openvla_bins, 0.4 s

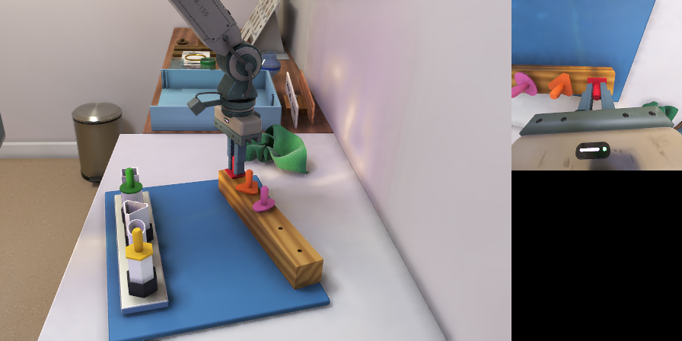R -41 -9 991, -4 88 48, -53 -43 74, 13. Base. Camera 552, 3 -88 -48

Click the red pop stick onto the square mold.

129 99 112 128 131 130 1 128 128 128
